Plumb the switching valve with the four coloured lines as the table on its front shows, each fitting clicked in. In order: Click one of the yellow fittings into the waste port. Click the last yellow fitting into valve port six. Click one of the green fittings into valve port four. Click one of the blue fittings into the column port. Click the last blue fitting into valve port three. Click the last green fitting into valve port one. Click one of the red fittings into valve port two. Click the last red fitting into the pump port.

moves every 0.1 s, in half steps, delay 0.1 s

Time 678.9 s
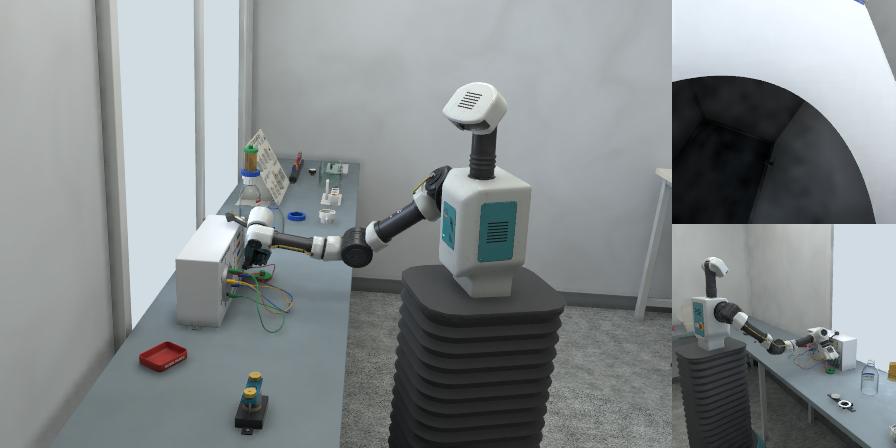C518 R440716766472595488519518597002t518535606i518557608m507545563r490544555l478542551e528676728

Rt500495500i500504499
Rt499494501i499506499m500499505r500498504l501498504
Rt499496500i499506500m500499506r500497506l500499503
Rt499500500i500503501m499500506r500498507l501498505
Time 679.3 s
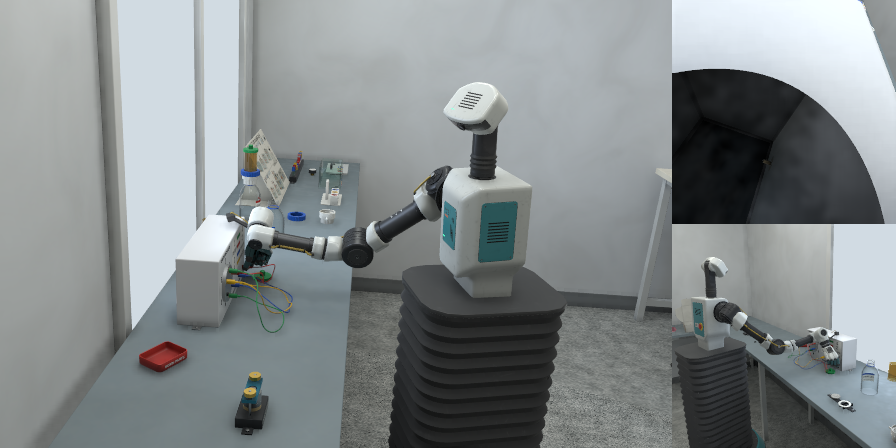C518 R441716766473595488520518596010t518529606i518563607m507544566r490542558l478541553e528677728

Ri500500501m499500506l500499503
Rm500499505r500500504l500500503
Rm500500502l500500502
Rm500500502
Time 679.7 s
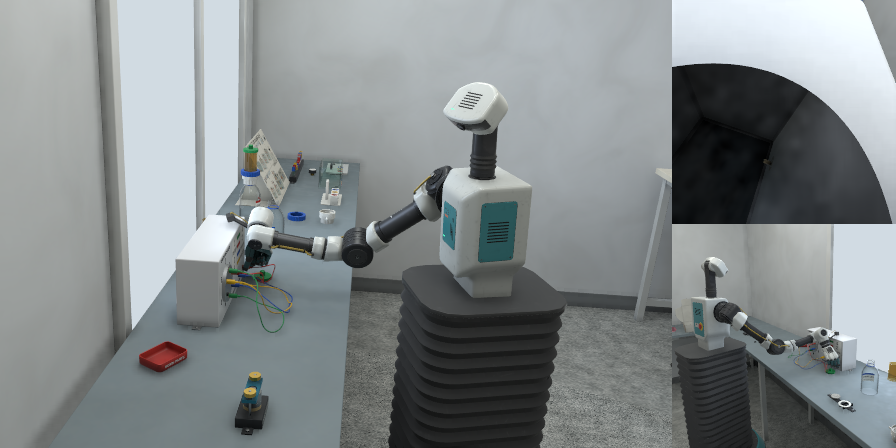C518 R441716766473595488520518596009t517530606i518564608m506543573r490541564l478540557e528677728

Rl501500501
Rr500499501l501500501
R504492501t499489501i498511500
R507486500
R516474502499500502500l500499501
R529464501496498505500t500497499
